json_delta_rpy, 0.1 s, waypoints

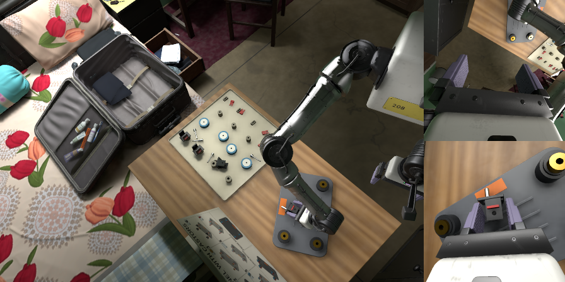R 444 -226 44, -6 -71 -70, -100 10 -1, 43. L 369 -18 465, 0 0 -100, 0 -100 0, 94. Base. Camera 753 -222 1299, -31 -33 -89, -48 87 -15

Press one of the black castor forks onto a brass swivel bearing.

{"right": {"position": {"x": -0.1, "y": -0.5, "z": -5.7}, "rotation": {"roll": 0.1, "pitch": 0.0, "yaw": 0.0}}, "left": {"position": {"x": -0.1, "y": -0.5, "z": 0.0}}, "base": {"forward": 0.0, "left": 0.1, "turn_left": 0.0}}
